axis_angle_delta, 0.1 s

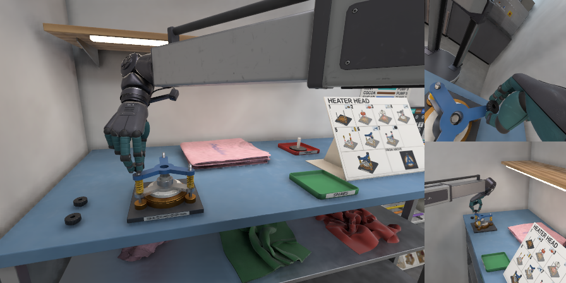R 507 508 123, -1 1 -100, -99 14 1, 21, tips 15 28 122, 23 64 123, 6 64 123, -8 28 64, -17 31 56. Base. Camera 72 425 291, 95 -18 -26, -18 -98 2

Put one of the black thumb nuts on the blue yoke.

position: 0.0 0.0 -0.2; gripper: 0.6; thumb: 0.2 1.8 -0.6; index: -0.1 -1.0 -0.2; middle: -0.1 -1.0 -0.4; ring: 0.0 0.0 0.0; little: 0.1 0.0 0.1
base: 0.0 0.0 0.0
